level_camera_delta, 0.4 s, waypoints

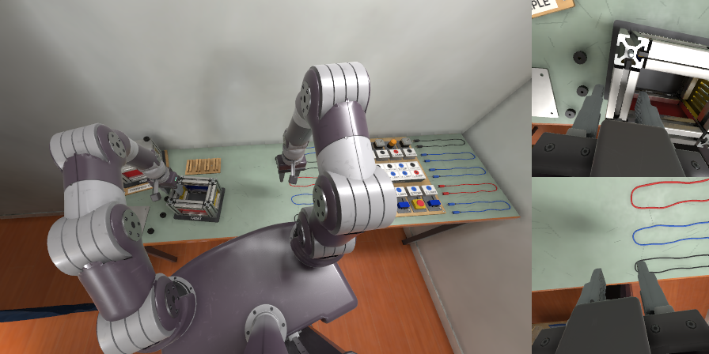R 87 683 389, 0 100 -1, 99 1 15, 44. L -378 759 365, 0 100 0, 100 0 -9, 44. Base. Camera 888, 0 87 49, 100 0 0

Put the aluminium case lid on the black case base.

R501500500500501500500 L460470490500473500494 B500500500
